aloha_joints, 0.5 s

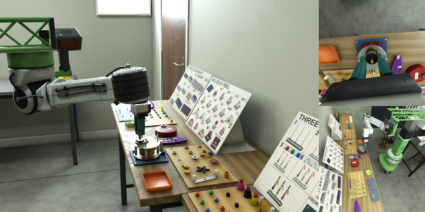R joints 50 100 -91 138 96 -82 89, 709 65 124, 0 1 -100, 2 100 1, 34. Torso joints 325. Base. Camera 372 -1070 564, 34 90 -27, 94 -35 -1
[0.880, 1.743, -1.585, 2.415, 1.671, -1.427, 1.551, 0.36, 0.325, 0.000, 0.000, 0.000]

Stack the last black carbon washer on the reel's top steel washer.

[0.876, 1.724, -1.617, 2.417, 1.633, -1.420, 1.556, 0.00, 0.325, 0.000, 0.000, 0.000]
